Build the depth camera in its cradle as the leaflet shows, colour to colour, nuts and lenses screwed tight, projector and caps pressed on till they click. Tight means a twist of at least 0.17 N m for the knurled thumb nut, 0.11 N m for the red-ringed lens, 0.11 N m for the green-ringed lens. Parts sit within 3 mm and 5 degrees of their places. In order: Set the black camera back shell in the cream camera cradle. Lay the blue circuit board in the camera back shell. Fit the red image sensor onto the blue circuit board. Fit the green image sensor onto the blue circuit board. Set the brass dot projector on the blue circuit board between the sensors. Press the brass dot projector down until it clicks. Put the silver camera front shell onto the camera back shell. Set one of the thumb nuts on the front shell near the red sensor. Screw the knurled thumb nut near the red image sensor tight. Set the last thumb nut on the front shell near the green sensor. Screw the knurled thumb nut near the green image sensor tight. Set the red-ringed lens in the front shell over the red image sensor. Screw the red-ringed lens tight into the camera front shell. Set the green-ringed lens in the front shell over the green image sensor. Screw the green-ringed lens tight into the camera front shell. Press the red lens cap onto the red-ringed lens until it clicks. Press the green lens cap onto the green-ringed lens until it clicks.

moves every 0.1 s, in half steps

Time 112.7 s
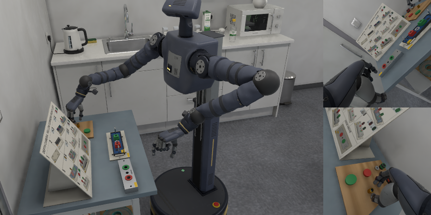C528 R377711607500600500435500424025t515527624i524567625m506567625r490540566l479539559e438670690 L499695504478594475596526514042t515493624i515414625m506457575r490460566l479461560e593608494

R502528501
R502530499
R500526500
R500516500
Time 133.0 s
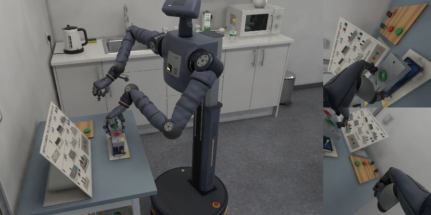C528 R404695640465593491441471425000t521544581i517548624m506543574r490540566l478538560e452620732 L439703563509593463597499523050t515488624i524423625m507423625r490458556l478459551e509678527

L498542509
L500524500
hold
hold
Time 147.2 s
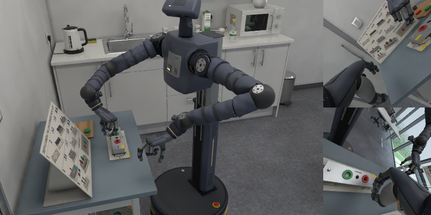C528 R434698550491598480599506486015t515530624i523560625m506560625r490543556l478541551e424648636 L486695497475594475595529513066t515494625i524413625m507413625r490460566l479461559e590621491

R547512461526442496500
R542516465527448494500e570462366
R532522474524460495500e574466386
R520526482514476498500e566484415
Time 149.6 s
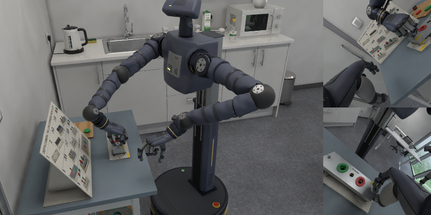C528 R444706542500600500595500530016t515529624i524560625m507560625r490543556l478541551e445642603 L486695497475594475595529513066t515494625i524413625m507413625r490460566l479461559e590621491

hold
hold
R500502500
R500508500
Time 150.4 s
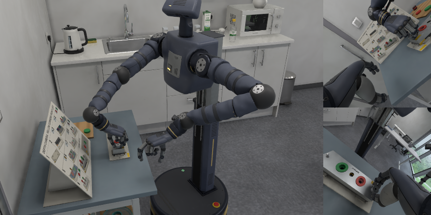C528 R444708542500600500597500525016t515529624i524560625m507560625r490543556l478541551e445643604 L486695496475594475595529513066t515494625i524413625m507413625r490460566l479461559e590621491

R500502500500570500500t501515495m499495498
R500502500500592500500t501517495i499491497m499494498e425528606
R500502500498604501500t502518494i498490497
R500502500498604501500
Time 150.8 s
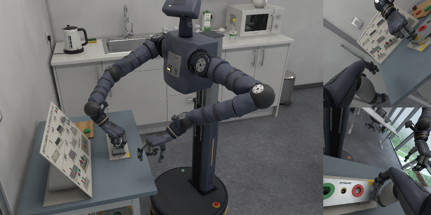C528 R444709542499600501594501465015t514530624i524560625m506560625r490543556l478541551e431648623 L485695497475594475595529513066t515494625i524413625m507413625r490460566l479461559e590621491

R500502500498598499500m500493497e459508592
R500502500498592499500i498489496
R500502500499586498500
R500502500499580498500e490508543
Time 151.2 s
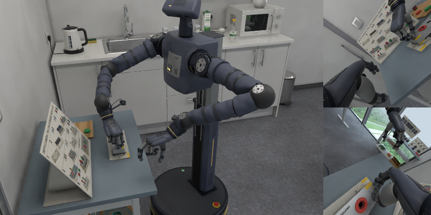C528 R444709542500600500550501413015t514530624i523560625m506560625r490543556l478541551e423648639 L486695497475594475595529513066t515494625i524413625m507413625r490460566l479461559e590621491

R500502500500578500500e503530532
R501502502500580500500
R500502500500584500500
R500502500500588500500
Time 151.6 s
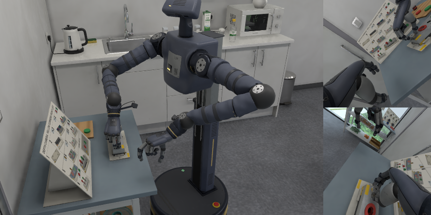C528 R444709542500600500493500400015t514530624i523560625m506560625r490543556l478541551e425654644 L486695497475594475595529513066t515494625i524413625m507413625r490460566l479461559e590621491

R500502500500596500500
R500502500501604502500
R500502500502606501500
R500502500502606501500
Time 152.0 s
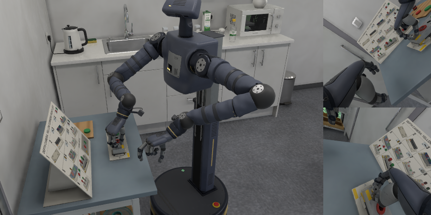C528 R444709542500600499428500430015t513530624i523560625m506560625r490543556l478541551e433665636 L486695497475594475595529513066t515494625i524413625m507413625r490460566l479461559e590621491

R500502500502606501500e562526421
R500502500502606499500t505518495e549494414
R500502500502606499500e535462408
R502502499504606501500e529442410
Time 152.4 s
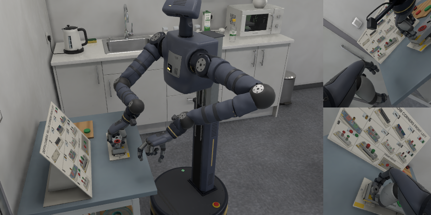C528 R444709542501600499400501501015t514529624i523560625m506560625r490543556l478541551e443664619 L486694497475593475595529513066t515494625i524413625m507413625r490460566l479461559e590621491

R502502499504606499500e532436411
R500502500502598499500e527432425
R501502502502578499500e524442441
R501500502502552499500e519464461
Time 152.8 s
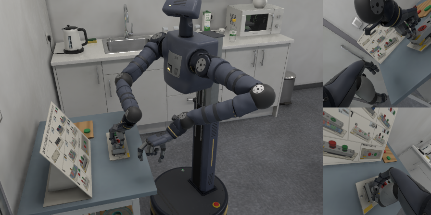C528 R444709542499600499420500559015t514529624i523560625m506560625r490543556l478541551e449651604 L486695497475593475595529513066t515494625i524413625m507413625r490460566l479461559e590621491

R500500500504526499500
hold
R500502500501502498500
hold
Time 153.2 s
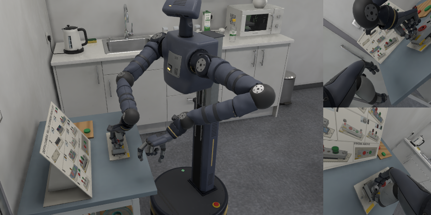C528 R444709542499600500431500572015t514529624i523560625m506560625r490543556l478541551e450650602 L486695497475594475595529513066t515494625i524413625m507413625r490460566l479461559e590621491

Rt503510497i499494498m500496498
R500502500501498498500t500501500i500499500m500499500
R500502500502496499500t500499500i500501500m500501500
R502502499502496499500t500498500i500503500m500503500
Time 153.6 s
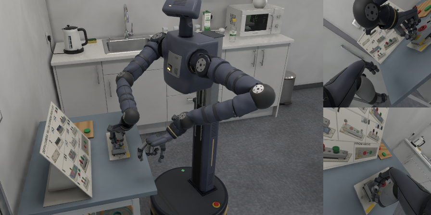C528 R444709542499600500430500571019t514527624i524561625m506561625r490543556l478541551e450650602 L486695497475593475595529513066t515494625i524413625m507413625r490460566l479461559e590621491

R502502499501486498500t500497500i500504500m500504500
R500500500501466498500t500497500m500504500
R499500502500442500500t500498500i500502500e459488529
R501500502500418500500t501500500i500503500m500503500r500498502l500499501
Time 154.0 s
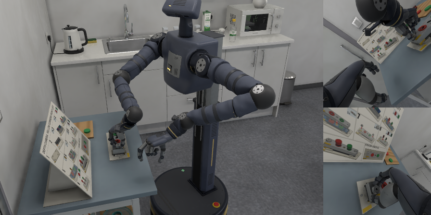C528 R444709542500600500411500545025t514525624i524565625m506565625r490543556l478541551e446649605 L486695496475594475595529513066t515494625i524413625m507413625r490460566l479461559e590621491

R501500502500402500500r500497504l500499503e443498559
R500500500500398500500i500502500r500498506l501498506e447518572
R500500500499398498500i500501500m500501500r500499504e451524580
R500498500500398500500i500501500
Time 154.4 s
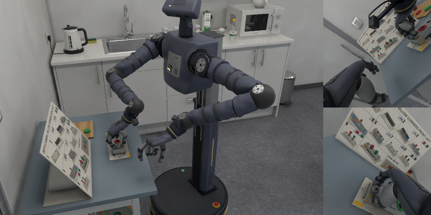C528 R444709542500600500404500472027t514525624i524567625m506567625r490540562l479539556e434650619 L486695497475594475595529513066t515494625i524413625m507413625r490460566l479461559e590621491

R500498500500398500500r500500502l500500502
R500500500500400500500r500500502l500500502e450464569
R500500500499400498500r500500502
R500500500499398498500r500500502l500500502e464456555
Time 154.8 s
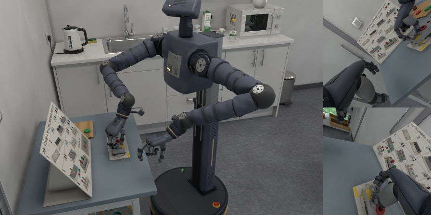C528 R444709542499600501450501413027t514525624i524568625m506568625r490540564l479539558e424644634 L486695497475594475595529513066t515494625i524413625m507413625r490460566l479461559e590621491

R498500501499404498500r500500502
R498498501499420498500
R499498498499430498500
R498498499499436498500
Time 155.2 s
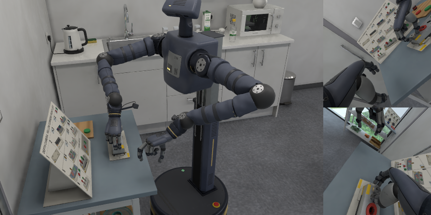C528 R444709542499600501508501400027t514525624i524568625m506568625r490540566l478539560e420635638 L486695497475594475595529513066t515494625i524413625m507413625r490460566l479461559e590621491

R495498497499442498500
R495498497499444498500
R499500498499444498500
R501500498499436498500e519568492
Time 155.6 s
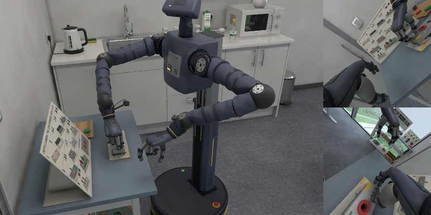C528 R444709542500600501548501412027t514525624i524568625m506568625r490540566l478539560e420635637 L486695497475594475595529513066t515494625i524413625m507413625r490460566l479461559e590621491

R500500500500424500500e527574479
R499502502500422500500
R500498500498430501500
R502498499498446501500
